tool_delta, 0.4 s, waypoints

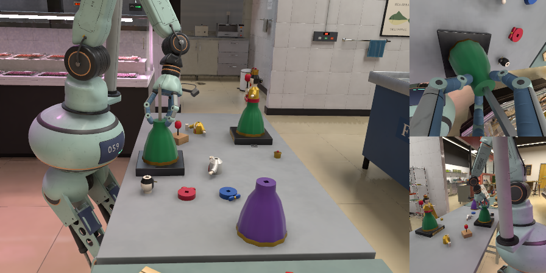R -126 326 1046, -14 91 -39, -30 -42 -86, 39, tips 0 -19 144, 27 17 147, -27 18 146. Base. Camera 476, 1 33 94, 100 -3 0

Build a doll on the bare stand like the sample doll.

R500498500499500500522t500482502i511506500m488506500 B499500500
